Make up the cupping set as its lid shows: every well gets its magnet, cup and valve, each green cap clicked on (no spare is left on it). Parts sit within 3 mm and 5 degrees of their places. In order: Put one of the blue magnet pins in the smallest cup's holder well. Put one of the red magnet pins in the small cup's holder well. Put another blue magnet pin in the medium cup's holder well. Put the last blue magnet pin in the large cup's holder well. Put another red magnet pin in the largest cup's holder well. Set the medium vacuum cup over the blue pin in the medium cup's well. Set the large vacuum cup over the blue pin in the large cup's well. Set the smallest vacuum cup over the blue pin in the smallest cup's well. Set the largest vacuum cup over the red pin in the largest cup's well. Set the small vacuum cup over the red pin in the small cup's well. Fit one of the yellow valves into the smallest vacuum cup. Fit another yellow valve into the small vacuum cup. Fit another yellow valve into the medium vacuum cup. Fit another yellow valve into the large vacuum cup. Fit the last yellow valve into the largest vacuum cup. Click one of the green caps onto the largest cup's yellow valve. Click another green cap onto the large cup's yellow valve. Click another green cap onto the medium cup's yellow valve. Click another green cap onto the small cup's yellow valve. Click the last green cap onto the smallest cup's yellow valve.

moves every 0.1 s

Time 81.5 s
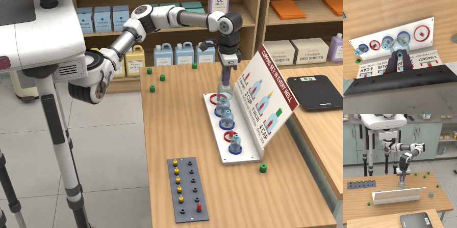C538 R547707565500600499491501600015e474665612

R495511554
R495515550
R496519543
R498520529
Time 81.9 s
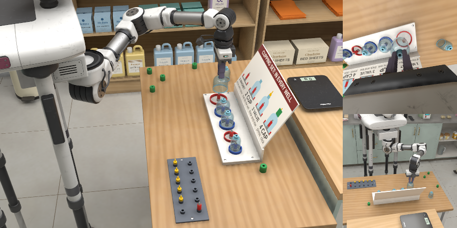C538 R545713584499600499491501600015e465670619

R499518515
R500511505501500499500
hold
R499501500
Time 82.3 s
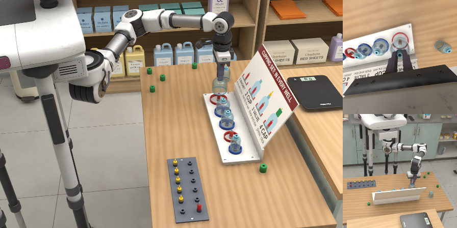C538 R545717587500600500491500600015e463673620

hold
hold
hold
R500505500
R500511500
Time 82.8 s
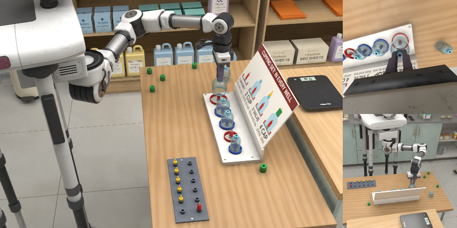C538 R545719587500600500491500600015e462673620

R500518500
R500521500
R500519500
R500514500
